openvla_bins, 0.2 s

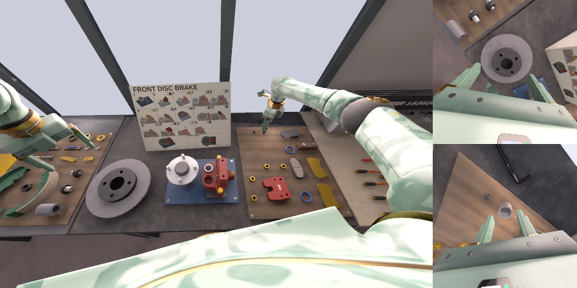R 256 -100 731, -1 60 80, 62 -62 47, 48. L -438 34 434, 0 59 81, 69 -59 43, 100. Base. Head -12 54. Camera 595, 0 -59 -81

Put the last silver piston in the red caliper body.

128 137 142 128 128 128 112 128 128 128 128 128 128 232 128 128 128 128 128
